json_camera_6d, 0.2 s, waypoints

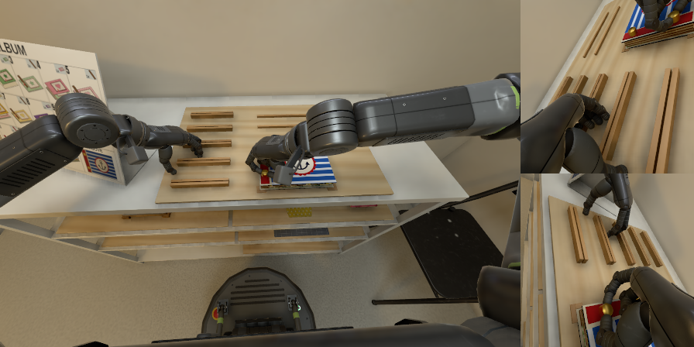R 14 1 457, -1 57 82, -80 -50 34, 4, tips 16 33 106, 23 59 108, 6 45 62, -10 42 56, -22 42 51. L -211 -33 494, -1 57 82, -67 61 -42, 69, tips 15 -5 124, 21 -89 125, 5 -89 125, -13 -89 122, -27 -92 108. Base. Head -3 47. Camera 1271, 1 -57 -82
{"right": {"position": [0.014, 0.001, 0.457], "rotation": [-0.602, 0.651, -0.463, -0.799, -0.499, 0.337], "gripper": 0.004, "thumb": [0.016, 0.033, 0.106], "index": [0.023, 0.059, 0.108], "middle": [0.006, 0.045, 0.062], "ring": [-0.010, 0.042, 0.056], "little": [-0.022, 0.042, 0.051]}, "left": {"position": [-0.211, -0.033, 0.494], "rotation": [0.739, 0.557, -0.378, -0.673, 0.607, -0.422], "gripper": 0.069, "thumb": [0.015, -0.005, 0.124], "index": [0.021, -0.089, 0.125], "middle": [0.005, -0.089, 0.125], "ring": [-0.013, -0.089, 0.122], "little": [-0.027, -0.092, 0.108]}, "base": [0.000, 0.000, 0.000], "head": [-0.054, 0.821]}

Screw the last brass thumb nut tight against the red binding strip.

{"right": {"position": [0.015, 0.002, 0.457], "rotation": [-0.869, 0.404, -0.285, -0.495, -0.713, 0.497], "gripper": 0.000, "thumb": [0.019, 0.043, 0.101], "index": [0.021, 0.046, 0.101], "middle": [0.006, 0.045, 0.063], "ring": [-0.011, 0.043, 0.056], "little": [-0.021, 0.041, 0.051]}, "left": {"position": [-0.212, -0.030, 0.498], "rotation": [0.739, 0.556, -0.380, -0.674, 0.605, -0.425], "gripper": 0.069, "thumb": [0.016, -0.006, 0.124], "index": [0.021, -0.088, 0.125], "middle": [0.005, -0.089, 0.125], "ring": [-0.013, -0.089, 0.122], "little": [-0.027, -0.092, 0.109]}, "base": [0.000, 0.000, 0.000], "head": [-0.054, 0.820]}
